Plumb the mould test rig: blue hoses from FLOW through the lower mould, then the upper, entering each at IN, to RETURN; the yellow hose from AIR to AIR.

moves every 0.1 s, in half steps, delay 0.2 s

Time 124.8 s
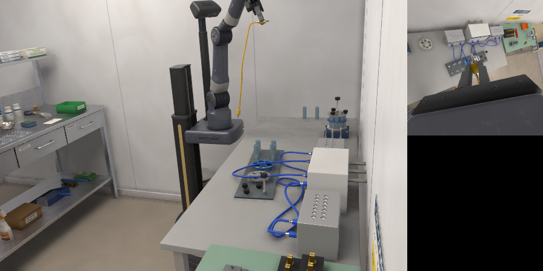C518 R564514680521578441468449420016e520529764

B500469500
B500462500
B500456500
B500450499
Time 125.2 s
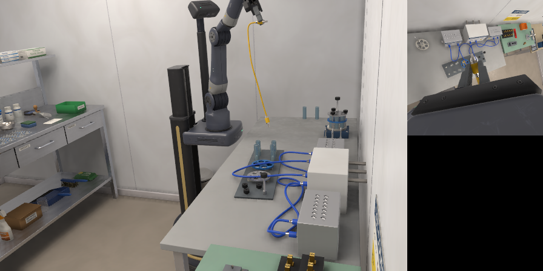C518 R561514672521578441468448420016e517529756

B500445499
B500439500
B500436500
B500433500
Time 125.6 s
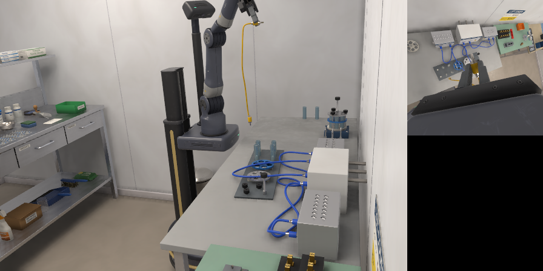C518 R553514652520578441468448420016e510529736

B500431499
B500430499
B500428500
B500430500
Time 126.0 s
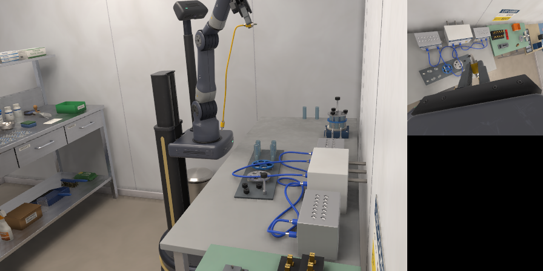C518 R543514624520578441468449420016e499529708

B500431499
B500432499
B500436500
B500441500
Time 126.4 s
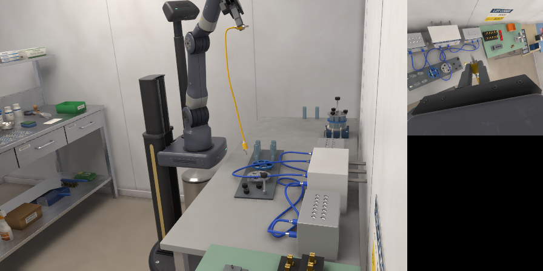C518 R532514595520578441468449420016e488529679

R500498506500500500500 B499446500
B499450500
B500456500
B501463499
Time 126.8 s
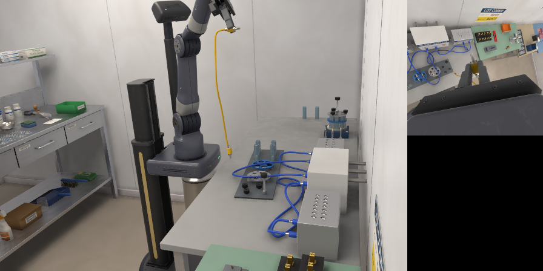C518 R522514570520578441468449420016e479529655

B500470499
B500478500
B500485500
B500492500
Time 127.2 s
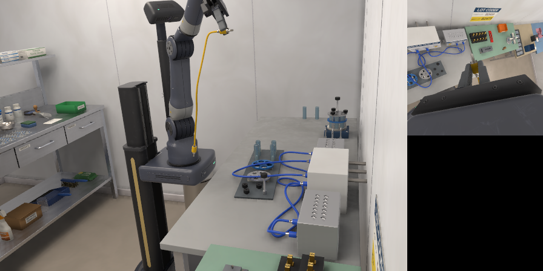C518 R516515554520579442468449420016e473529639

hold
hold
hold
hold
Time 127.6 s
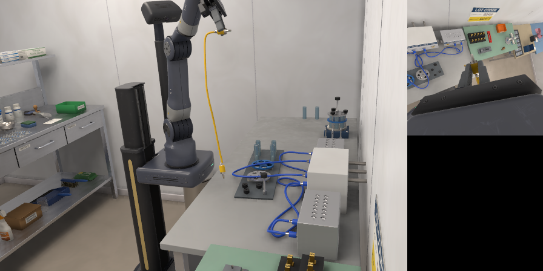C518 R514514551520578441468449420016e471529635

hold
hold
hold
hold
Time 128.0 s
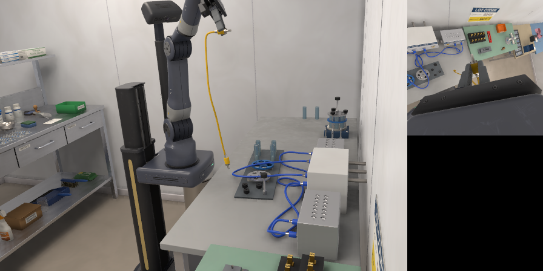C518 R514514551520578441468449420016e471529635

R502522504500492506500
R503548511502484510500
R507572517501476514500
R509586517501470517500
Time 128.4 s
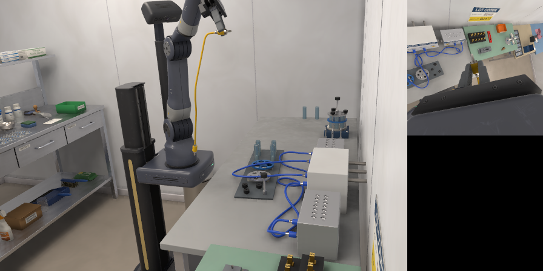C518 R514516551520579442470448420016e470529636

R511596512504468520500
R509594505504468522500
R508592500504470522500
R508588497505470521500
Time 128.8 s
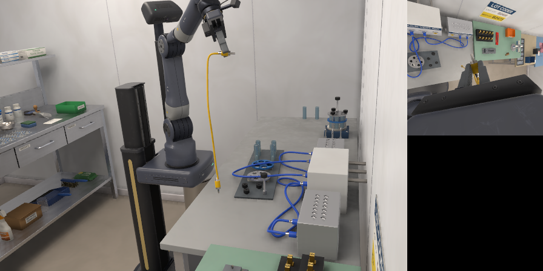C518 R516535554522582447494447415016e464527647

R508586494507470522500
R509586490508472524500
R513592482511472521500
R516598477511474518500
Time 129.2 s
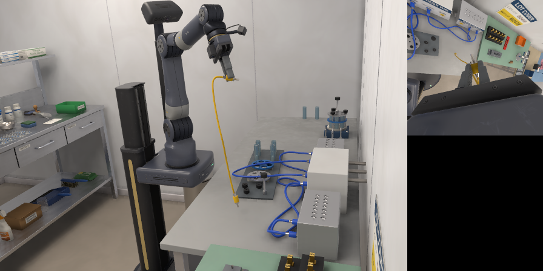C518 R518554553519587455523452415016e463527648

R517598469511480512500
R518590468512486508500
R519584464510492504500
R519580461508496500500
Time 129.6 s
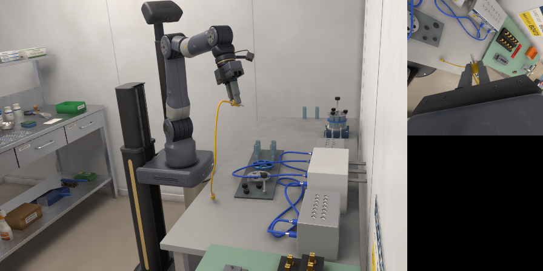C518 R522575549514593466544463418016e468528640

R521576459508500497500
R523574456508504497500
R525572455507506495500
R525570455505510491500
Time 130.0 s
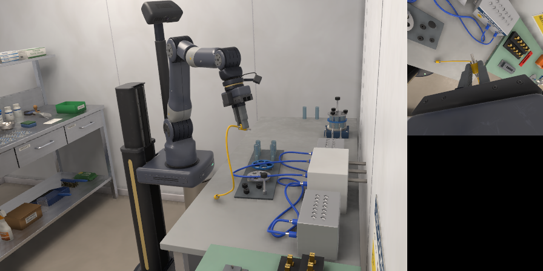C518 R526593540515595474547470417016e475531628

R523572456505512488500
R526572459507514490500
R531574466508518488500
R533574473508522485500
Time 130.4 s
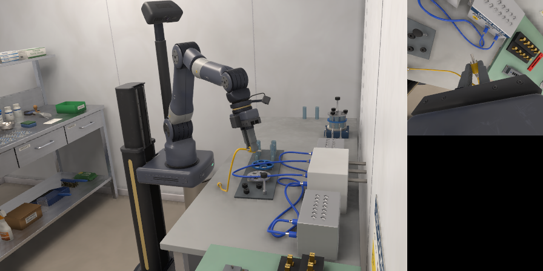C518 R532610530519596478540472413016e481537616

R535576483510526482500
R536572490512530484500
R535568497512532484500
R536562505512532484500
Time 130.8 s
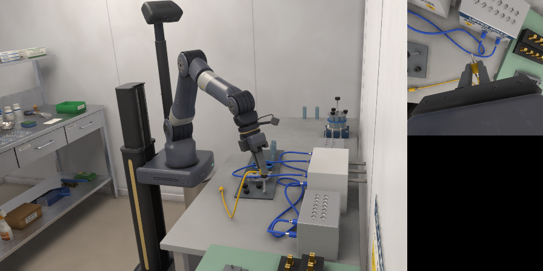C518 R539626524525595481522475406016e486544605

R533558511513530485500
R533556511513530485500
R533554511513532485500
R532556513515532487500
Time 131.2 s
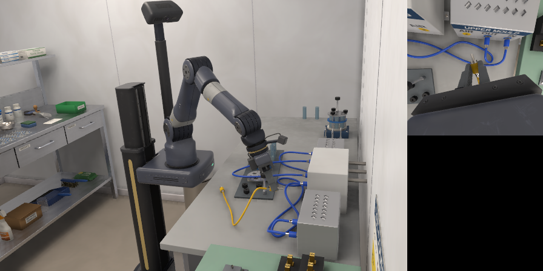C518 R547641524531594484496484401016e491549600

R532554510514530488500
R532552507511526491500
R526546502507516495500
R521538498503506497500
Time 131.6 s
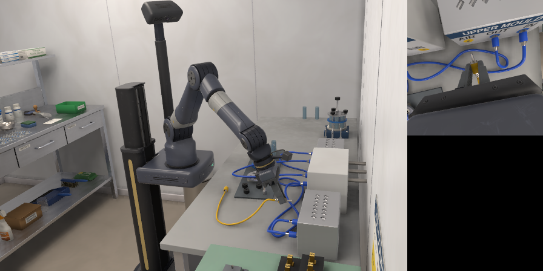C518 R554653526537592486472496404016e495555596

R513520498
hold
hold
hold
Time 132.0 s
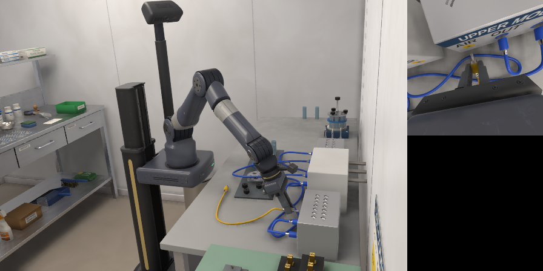C518 R559662526538591486465500406016e499560593

hold
hold
hold
R496496502
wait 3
R510498498500502500500
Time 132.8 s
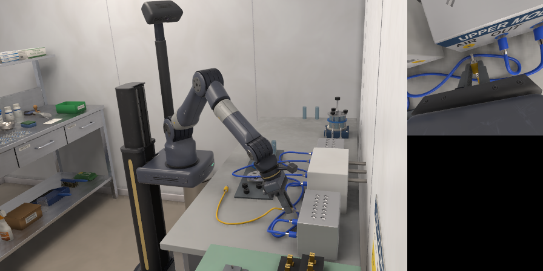C518 R559661526538591486465500406016e499560593

R518498498
R518500498500502500500
R514498496
R512496495
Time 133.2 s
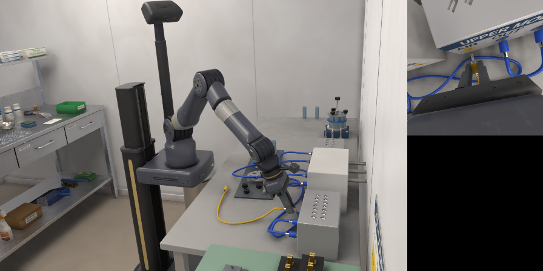C518 R561661525538591486464500407016e500561593

R511498497
R511498497
R511498497
R511498497
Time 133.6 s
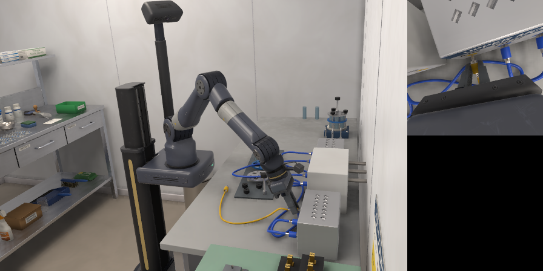C518 R564661524537592485464500407016e502562592

hold
hold
hold
R512498495
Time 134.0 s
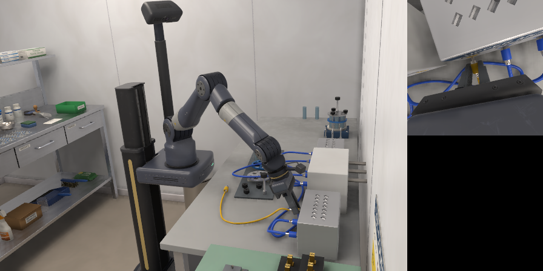C518 R564661524537592486464500407016e502563592

R519498493498500496500
R525498490
R529498489497500494500
R536498487
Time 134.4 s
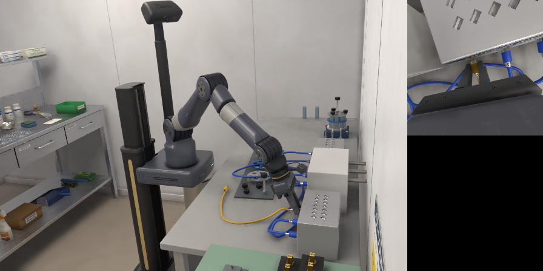C518 R566661524537592486464501407016e503564591

R537498485
R537498485494502492500
R529498489
R522498490
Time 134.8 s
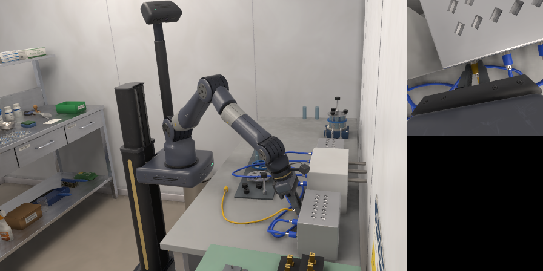C518 R567661523536592487464501407016e504566591

R512498495495500493500
R504498498498500496500
R497498503
R497498503499500499500
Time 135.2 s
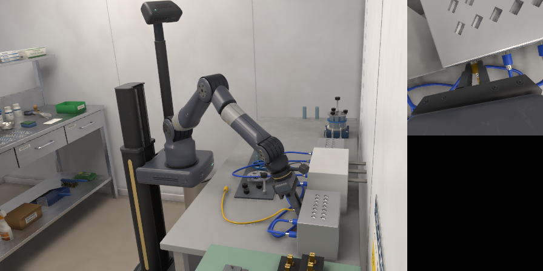C518 R567661523537592486464500407016e504565591

hold
R497498503
hold
R497498503500500500515
hold
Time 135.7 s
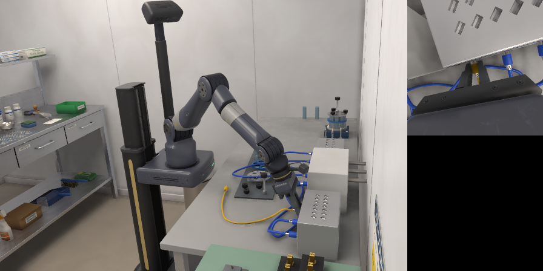C518 R567661523537592486464500407016e503564591

hold
hold
R496494502
R490476505
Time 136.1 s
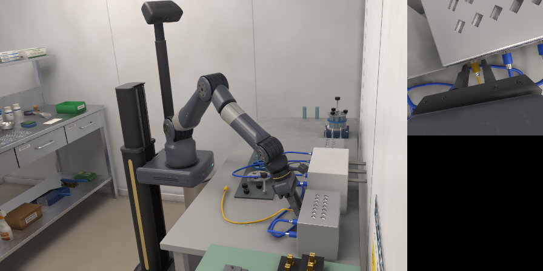C518 R566661524537592486464500407031e503564591

R482456508499498499500
R474434514496492499500
R470418519493484502500
R474418520489474503500
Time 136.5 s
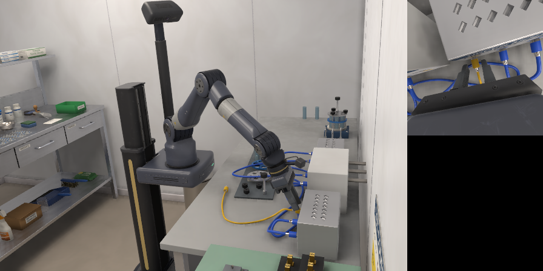C518 R564655525538591485465499406031e501561593

R477422520486468504500
R476432524485466505500
R472440528486466506500
R466450534489466506500
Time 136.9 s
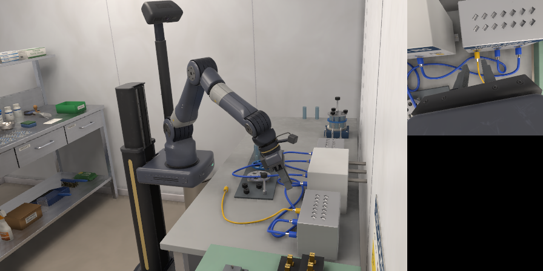C518 R558638529539591485485490402031e494550601

R460458542490464508500
R453470549493464510500
R448480555495464512500
R444488559496464510500
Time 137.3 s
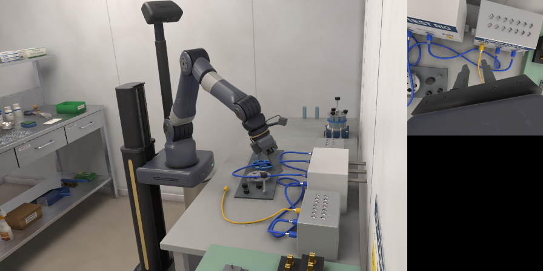C518 R551628537538592487512481403031e488542609

R438492563499464510500
R437494564501462511500
R438496565499462510500
R435498566500462508500
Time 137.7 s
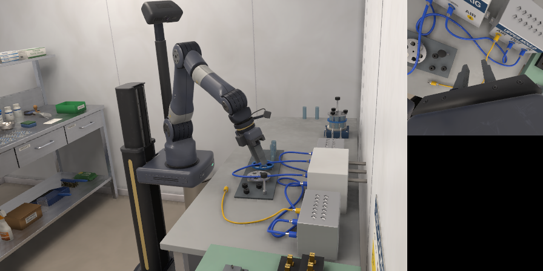C518 R538625550534594495539481410031e481536618

R437498564502464507500
R441506560503464506500
R446516557506464505497
R452528551509464505500
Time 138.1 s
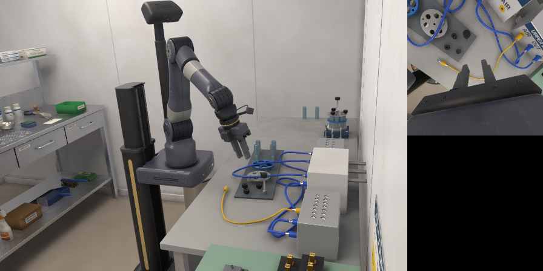C518 R525625564529596503564483425031e474531627

R458536543512464505500
R465546536514464505500
R470554530519466503500
R476562524521468503500
